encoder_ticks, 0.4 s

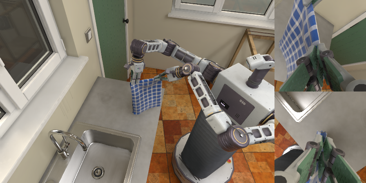R joints 112 68 -81 91 101 -107 39, 560 -422 1269, 17 11 -98, -20 -97 -14, 5. L joints 100 -9 -73 91 67 -67 105, 412 -370 1269, 37 -67 -64, -16 -73 67, 3. Torso joints 364. Camera 974 276 2090, -35 -56 -75, -85 52 1
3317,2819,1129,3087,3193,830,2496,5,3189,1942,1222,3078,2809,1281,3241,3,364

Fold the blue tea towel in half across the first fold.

3320,2937,1146,3142,3194,819,2579,5,3158,1916,1236,3047,2876,1345,3096,2,364
